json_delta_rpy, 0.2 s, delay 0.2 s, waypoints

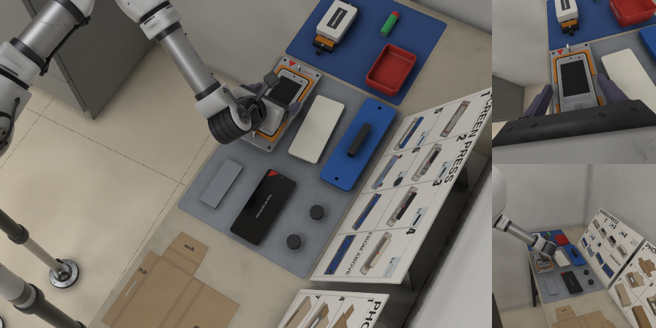R 783 -134 39, 70 29 -66, 38 -93 0, 85. Base. Camera 346 -746 1278, 21 38 -90, 81 -59 -6

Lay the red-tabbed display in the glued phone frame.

{"arm": {"position": {"x": -34.3, "y": -33.6, "z": 42.1}, "rotation": {"roll": 0.2, "pitch": 0.0, "yaw": -0.4}, "grip": 0.80}, "base": {"forward": -0.3, "left": -0.2, "turn_left": 0.0}}
